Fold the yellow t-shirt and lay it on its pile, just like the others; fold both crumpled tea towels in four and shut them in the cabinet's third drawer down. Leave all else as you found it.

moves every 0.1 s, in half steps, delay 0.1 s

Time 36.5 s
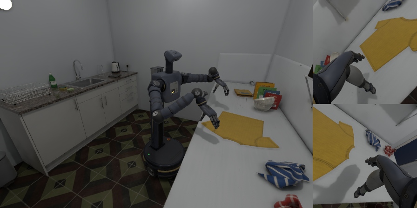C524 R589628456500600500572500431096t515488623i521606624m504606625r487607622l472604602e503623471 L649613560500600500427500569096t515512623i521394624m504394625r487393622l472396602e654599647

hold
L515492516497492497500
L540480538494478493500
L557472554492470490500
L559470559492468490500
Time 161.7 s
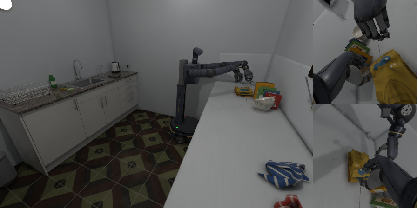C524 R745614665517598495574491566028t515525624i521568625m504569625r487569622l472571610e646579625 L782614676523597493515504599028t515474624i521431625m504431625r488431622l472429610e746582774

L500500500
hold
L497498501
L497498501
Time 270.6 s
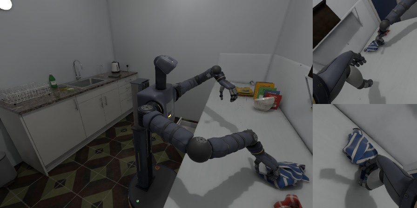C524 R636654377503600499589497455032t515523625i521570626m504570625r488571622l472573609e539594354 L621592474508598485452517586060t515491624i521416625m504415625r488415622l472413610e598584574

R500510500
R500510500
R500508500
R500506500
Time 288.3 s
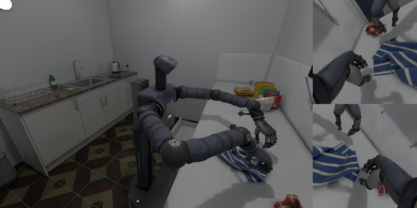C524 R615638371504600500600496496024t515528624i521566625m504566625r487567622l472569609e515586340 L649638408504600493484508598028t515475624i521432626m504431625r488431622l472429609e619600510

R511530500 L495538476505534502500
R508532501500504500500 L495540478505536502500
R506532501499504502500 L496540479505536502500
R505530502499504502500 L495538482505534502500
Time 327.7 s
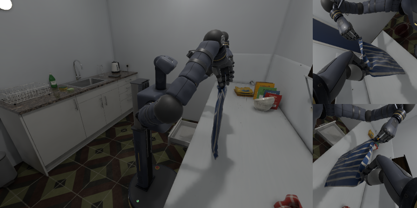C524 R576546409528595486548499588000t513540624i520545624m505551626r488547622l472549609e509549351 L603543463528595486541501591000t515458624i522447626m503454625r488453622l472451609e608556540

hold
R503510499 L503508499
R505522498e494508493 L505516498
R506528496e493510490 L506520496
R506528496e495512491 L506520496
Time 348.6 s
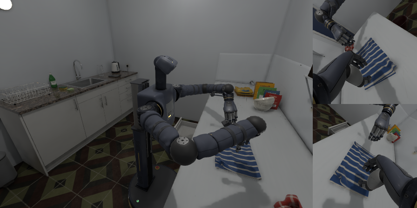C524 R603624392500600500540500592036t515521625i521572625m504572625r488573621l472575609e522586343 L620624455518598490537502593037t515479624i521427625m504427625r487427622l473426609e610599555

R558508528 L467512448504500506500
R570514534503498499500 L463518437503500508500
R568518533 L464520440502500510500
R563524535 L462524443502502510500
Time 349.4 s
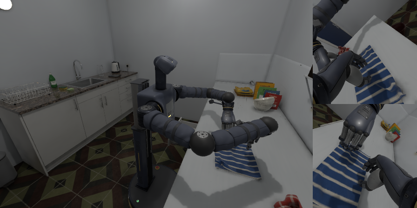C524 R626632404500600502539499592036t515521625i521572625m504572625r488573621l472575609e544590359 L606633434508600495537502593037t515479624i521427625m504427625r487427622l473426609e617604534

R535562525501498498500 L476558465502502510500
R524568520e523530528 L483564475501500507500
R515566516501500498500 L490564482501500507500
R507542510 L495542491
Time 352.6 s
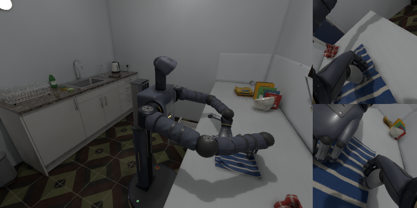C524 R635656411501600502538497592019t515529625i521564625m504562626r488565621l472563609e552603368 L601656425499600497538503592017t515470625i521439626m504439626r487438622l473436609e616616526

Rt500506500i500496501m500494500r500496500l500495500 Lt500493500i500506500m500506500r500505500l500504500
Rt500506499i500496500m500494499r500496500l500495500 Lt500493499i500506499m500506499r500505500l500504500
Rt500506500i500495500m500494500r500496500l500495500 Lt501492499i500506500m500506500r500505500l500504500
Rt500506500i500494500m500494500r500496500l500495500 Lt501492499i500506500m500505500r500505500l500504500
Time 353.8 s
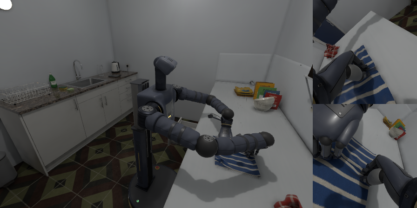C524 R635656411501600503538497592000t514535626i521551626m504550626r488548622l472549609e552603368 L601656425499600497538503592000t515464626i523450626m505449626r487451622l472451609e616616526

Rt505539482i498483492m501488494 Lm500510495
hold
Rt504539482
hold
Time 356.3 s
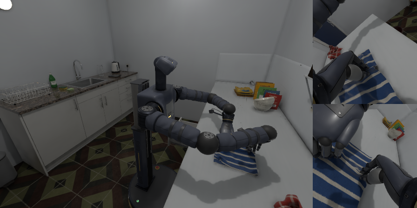C524 R635645411500600501538499592000t516537626i523552626m507551627r488547621l472549609e553596368 L601645425500600500538500592000t515463626i522448626m503448626r487452622l472451609e617610524

R497454501e501474498 L497454503
R494444504 L494444504500502500500
R492438503500502500500 L493438506
R491438500 L491438505
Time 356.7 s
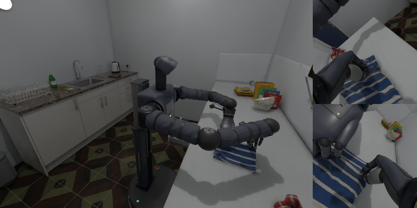C524 R634635411500600501539499592000t516537626i523552626m507551627r488547621l472549609e552590367 L600635426500600500539500592000t515463626i522448626m503448626r487452622l472451609e618604523

R493436501500502500500 L494436504500502500500
R492438503 L494438504
R492438503500502500500e496462500 L493438506500502500500e503462493
R492438503 L493438506
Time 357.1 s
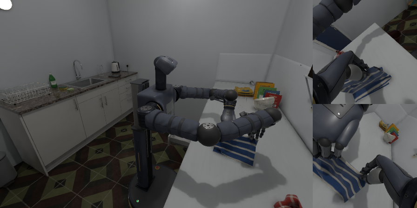C524 R633621412500600501540499592000t516537626i523552626m507551627r488547621l472549609e551583367 L599621427500600500540500592000t515463626i522448626m503448626r487452622l472451609e619597522

R493438501500502500500 L493438506500502500500
R493442501 L493442506
R496464500 L497464503502502501500
hold
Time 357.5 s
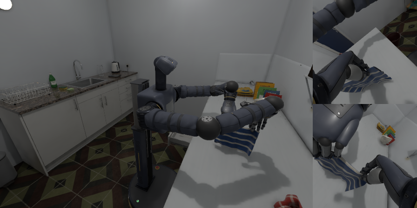C524 R631608412500600501541499591000t516537626i523552626m507551627r488547621l472549609e551578368 L597608428500600500541500591000t515463626i522448626m503449626r487452622l472451609e619591520

hold
hold
hold
hold
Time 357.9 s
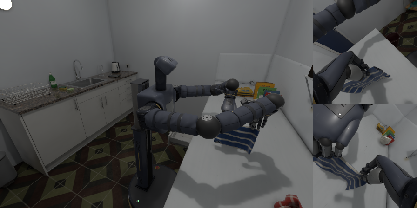C524 R631608412500600501541499591000t516537626i523552626m507551627r488547621l472549609e551578368 L597608428500600500541500591000t515463626i522448626m503448626r487452622l472451609e619591520

R499498502 L497500501
R499498502
hold
hold
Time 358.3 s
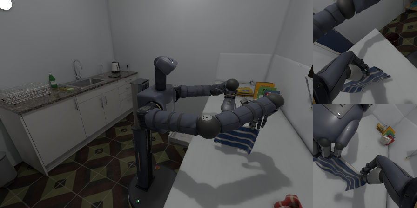C524 R631608412500600501541499591000t516537626i523552626m507551627r488547621l472549609e551578368 L597608428500600500541500591000t515463626i522448626m503448626r487452622l472451609e619591520

R498500499 L498500499
hold
hold
hold
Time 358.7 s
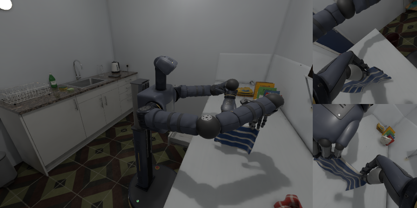C524 R631608412500600501541499591000t516537626i523552626m507551627r488547621l472549609e550578368 L597608428500600500541500591000t515463626i522448626m503448626r487452622l472451609e619591520

hold
hold
hold
hold
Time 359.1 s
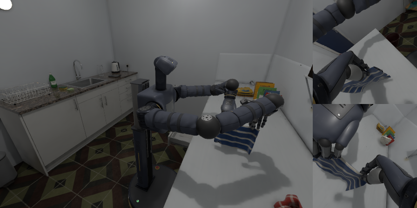C524 R631608412500600501541499591000t516537626i523552626m507551627r488547621l472549609e550578368 L597608428500600500541500591000t515463626i522448626m503448626r487452622l472451609e619591520

hold
hold
hold
hold
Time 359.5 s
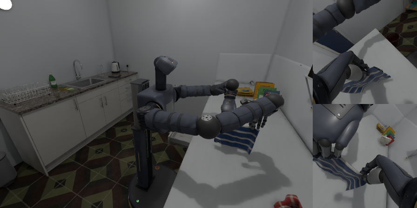C524 R631608412500600501541499591000t516537626i523552626m507551627r488547621l472549609e550578368 L597608428500600500541500591000t515463626i522448626m503448626r487452622l472451609e619591520

hold
hold
hold
hold
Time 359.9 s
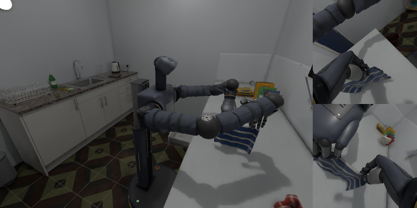C524 R631608412500600501541499591000t516537626i523552626m507551627r488547621l472549609e550578368 L597608428500600500541500591000t515463626i522448626m503448626r487452622l472451609e619591520

hold
hold
hold
hold
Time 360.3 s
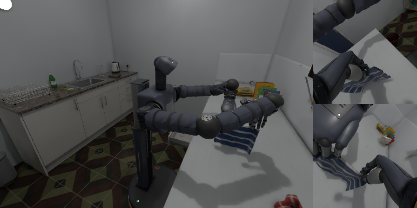C524 R631608412500600501541499591000t516537626i523552626m507551627r488547621l472549609e550578368 L597608428500600500541500591000t515463626i522448626m503448626r487452622l472451609e619591520

hold
B497500497
B493500491
L497498501 B488500483
B482500475
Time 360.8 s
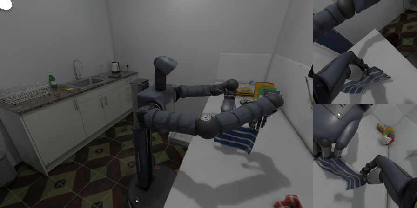C524 R629608411500600501542499591000t516537626i523552626m507551627r488547621l472549609e545578368 L595608427499600500543500590000t515463626i522448626m503448626r487452622l472451609e618591518

R496498498498502499500 B477501469
L496498500 B472501463
R496496498 B468501458
B463502452
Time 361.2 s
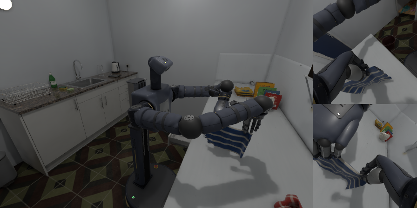C524 R612608403500600500552500585000t516537626i523552626m507551627r488547621l472549609e523577368 L580608422500600500551500586000t515463626i522448626m503449626r487452622l472451609e612591511

L497498501 B459502445
R496498500 B455502441
L496498500 B452503437
B449503431
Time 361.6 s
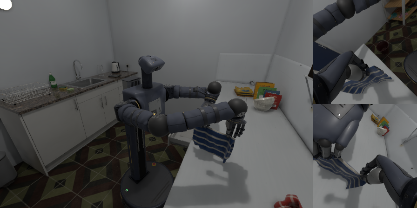C524 R587608395500600500564500577000t516537626i523552626m507551627r488547621l472549609e497577373 L558608419500600501563500577000t515463626i522448626m503448626r487452622l472451609e603591502

B446504428
B443504426
B440504423
R498498504 B439505421
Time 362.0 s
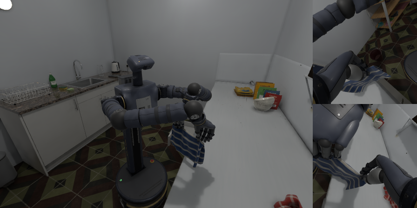C524 R542608389500600500581500559000t516537626i523552626m507552627r488547621l472549609e444577393 L520608419500600501580500560000t515462626i522448626m503449626r487452622l472451609e582591489

B438505417
L499500502 B437505417
R500500500 B436505417
R501498503500500500500 B435506416
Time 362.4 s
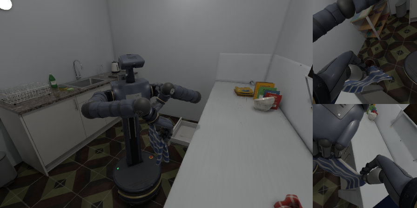C524 R496608396500600500593500537000t516537626i523552626m507552627r488547621l472549609e402577424 L482608430500600501593500538000t516462626i522448626m503449626r487452622l472451609e559591482

R501498503 B436506416
B437505419
B438505421
B440505422
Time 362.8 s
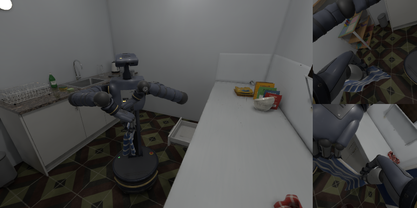C524 R452608414501600500599499513000t516537626i523552626m507552627r488547621l472549609e369578464 L448608451500600501599500513000t516462626i522448626m503449626r487452622l472451609e536591481

B442505423
B444505428
B447504432
Lt503464483 B450504436
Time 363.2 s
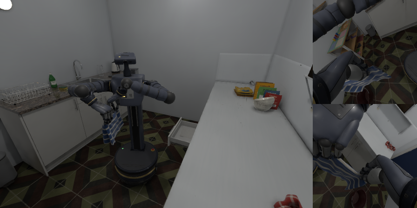C524 R418608440501600500599499489000t516538626i523552626m507552627r488547621l472549609e349578507 L422608477500600500599500490000t516462626i522448626m503449626r487452622l472451609e515591485

R505500498 L504500500499500502500 B453504440
L503500499 B457503445
B461503452
B466502458
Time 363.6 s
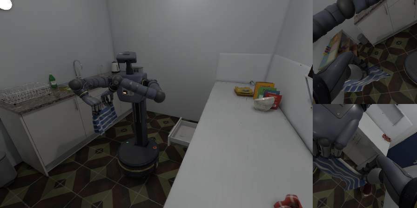C524 R396608465500600500596500471000t516538626i523552626m507552627r488547621l472549609e340578542 L407608501500600500596500472000t517462626i522447626m503449626r487452622l472451609e500591492

B470502464
R503500497 B475502471
L503500497 B480501478
B485501485
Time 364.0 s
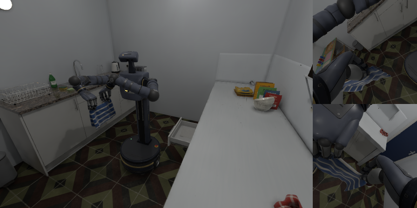C524 R384608483500600500592500460000t516538626i523552626m507552627r488547621l472549609e338577564 L399608517500600500592500460000t517462626i522447626m503449626r487452622l472451609e492591497

R504502495 B490501489
B495501494
R499502497 B496501498
B489501499
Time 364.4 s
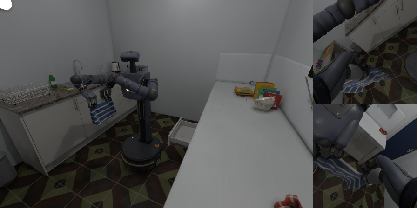C524 R383608488500600500591500458000t516538626i523552626m507552627r488547621l472549609e339578569 L399608522500600500591500458000t517462626i522447626m503449626r487452622l472451609e491591499

B477501499
B464501503
B454500508
B446500510
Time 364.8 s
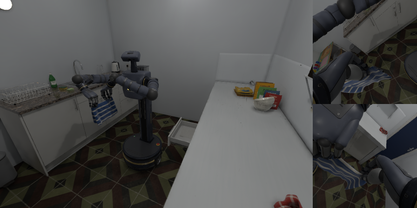C524 R384609495501600501590500456000t516538626i523552626m507552627r488547621l472549609e342578578 L400609529500600501590500456000t517462626i522447626m503449626r487452622l472451609e493591506

B440499510
B436499509
B435499508
L499500502 B435498506
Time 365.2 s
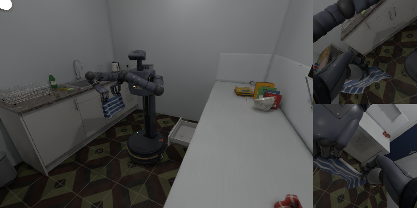C524 R399608522500600500590500457000t516538626i523552626m507552627r488547621l472549609e357578606 L415608555500600500590500457000t517462626i522447626m503449626r487452622l472451609e509591535

B438498506
B443498504
B450498502
B458498501
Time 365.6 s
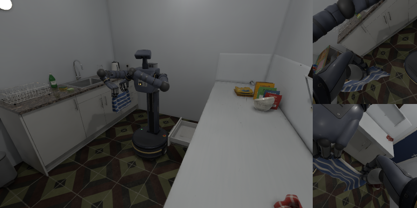C524 R413608545500600500591500458000t516538626i523552626m507552627r488547621l472549609e369578627 L428608579499600500591500458000t517462626i522447626m503449626r487452622l472451609e522591557

B468498499
B480499498
hold
B499499501
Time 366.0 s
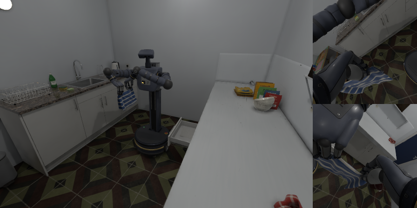C524 R419607556500600500591500458000t516538626i523552626m507552627r488547621l472549609e374578636 L434608590499600500591500458000t517462626i522447626m503449626r487452622l472451609e526591566

B501499508
B500499516
B500499524
L505498502 B500499531
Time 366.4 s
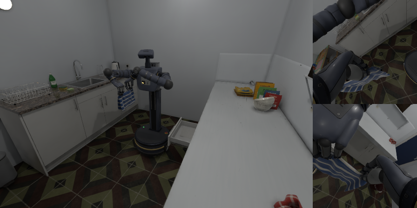C524 R420608553501600500592500460000t516538626i523552626m507552627r488547621l472549609e375578633 L435608587500600500592500460000t517462626i522447626m503449626r487452622l472451609e529591567

R503500499 B500499537
R502502496 B500499543
B500499549
R504498502500498500500 L504498502 B500499555
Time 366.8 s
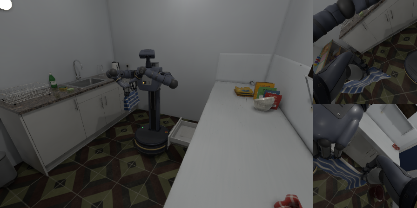C524 R439608546500600500596500472000t516538626i523552626m507552627r488547621l472549609e384578618 L449608582500600500596500472000t517462626i522447626m503449626r487452622l472451609e546592575

B500499560
B500499564
B500499568
B500499573
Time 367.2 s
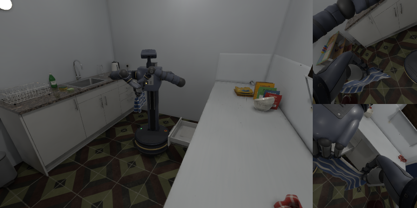C524 R466608541500600500600500491000t516538626i523552626m507552627r488547621l472549609e400578601 L470608578500600500600500490000t516462626i522447626m503449626r487452622l472451609e567592590

B500498576
B500498579
B501498581
B501498583
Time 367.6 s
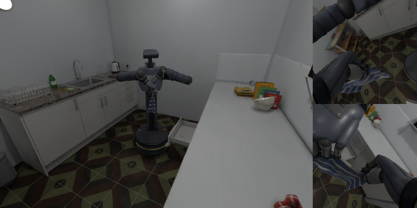C524 R501608542500600500599500514000t516538626i523552626m507552628r488547621l472549609e423578584 L496608579500600500599500514000t516462626i522447626m503449626r487452622l472451609e588592613

R500500500 B501498584
B500498585
R501498503 B501498585
B501498585
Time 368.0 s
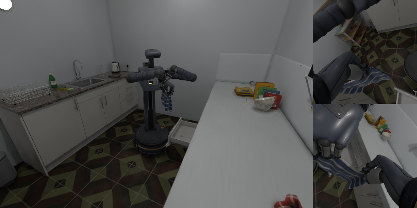C524 R533608549500600501593500536000t516538626i523552626m507552628r488547621l472549609e445578575 L520608584500600500594500535000t516462625i522447626m503449626r487452622l472451609e601592634

B501498584
B501498582
B501498579
Rm498485492 B501498576
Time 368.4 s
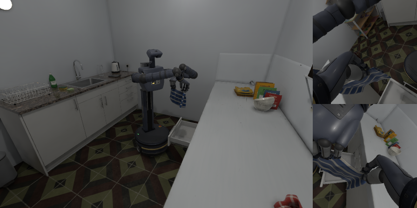C524 R570608570500600500580500560000t515538626i523552626m507553628r488547621l472549609e482578569 L548608599500600500580500560000t515462625i522448626m503448626r487452622l472451609e612592674

B501498573
B502498569
B502498565
R499500497 B502498561
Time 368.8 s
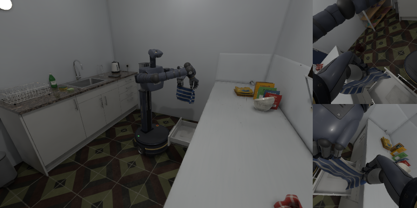C524 R591608589500600500567500574000t514539626i523552626m503553628r488547621l472549609e501578571 L564608614500600500567500574000t515462625i522448626m503448626r487452622l472451609e613592695

B502498556
B502497550
B501497544
B501497538
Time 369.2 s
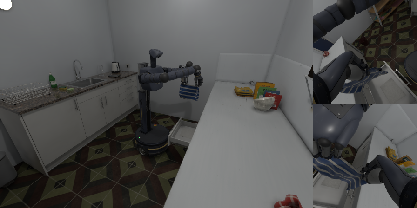C524 R607608609500600500553500585000t514539626i523552626m502553628r488547621l472549609e521578576 L576608629500600500554500584000t515462625i522448626m503448626r487452622l472451609e610592718

B502497531
R497498497 B502497525
L499500497 B501497520
B501497512
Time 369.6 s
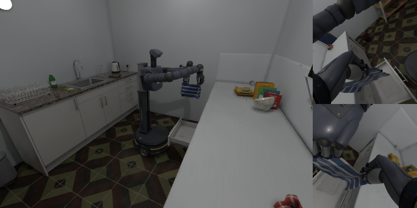C524 R615608622500600500544500590000t514539626i523552626m502553628r488547621l472549609e534578581 L582608639500600500544500590000t515461625i522448626m503448626r487452622l472451609e606592732

R498500499 L496500498
hold
L499500497
hold
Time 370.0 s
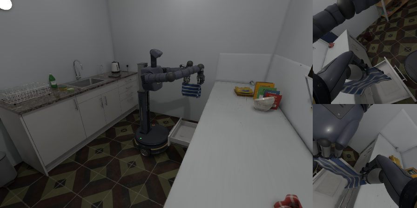C524 R616608624500600500543500590000t515540625i523552626m502552628r488547621l472549609e535578581 L582608640500600500543500590000t515461625i522448626m503448626r487452622l472451609e606592732

hold
hold
hold
hold
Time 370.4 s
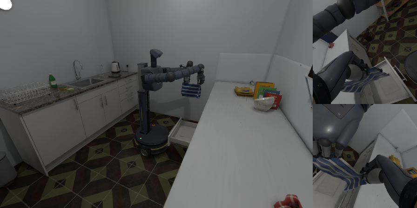C524 R616608624500600500543500590000t515540625i523553626m502552628r488547621l472549609e535578581 L582608640500600500543500590000t515461625i522448626m503448626r487452622l472451609e606592732

B500500500
hold
hold
hold
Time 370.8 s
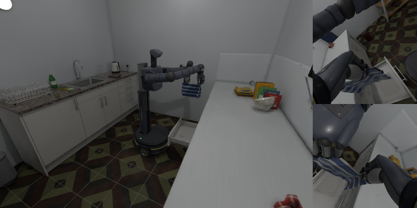C524 R616608624500600500543500590000t515540625i523553626m502552628r488547621l472549609e535578581 L582608640500600500543500590000t515461625i522448626m503448626r487452622l472451609e606592732

hold
hold
hold
hold
